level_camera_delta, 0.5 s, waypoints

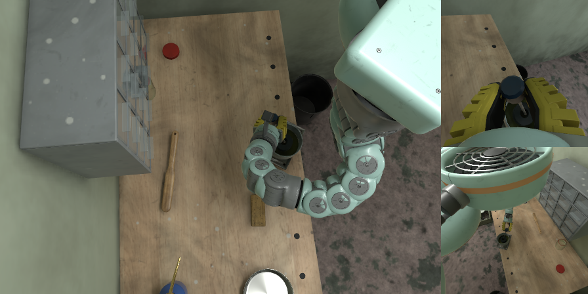R 159 898 312, 37 54 76, 92 -32 -21, 23. Camera 1980, 1 97 26, 100 -1 0

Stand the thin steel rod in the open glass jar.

R490442509504489513482
